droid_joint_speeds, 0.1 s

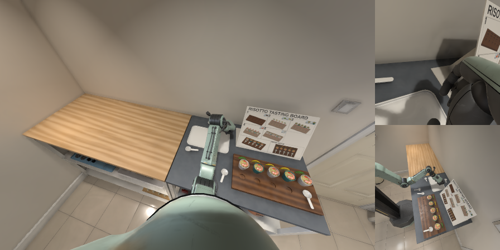R joints 1 26 95 -23 -87 48, 732 -70 94, 15 9 -98, 63 -78 3, 29, tips 22 23 129, 22 90 130, 8 53 89, -13 49 80. Torso joints 687. Base. Camera 107 21 787, 66 18 -73, 26 -96 0

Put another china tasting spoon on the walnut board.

[-0.22, 0.43, -0.76, -0.05, 0.29, 0.19, 0.75, 0.000, 0.000, 0.000, 0.000, 0.000, 0.000, 0.000, 0.000, 0.000, 0.000, 0.000, 0.000, 0.000, 0.000, 0.000, 0.00]
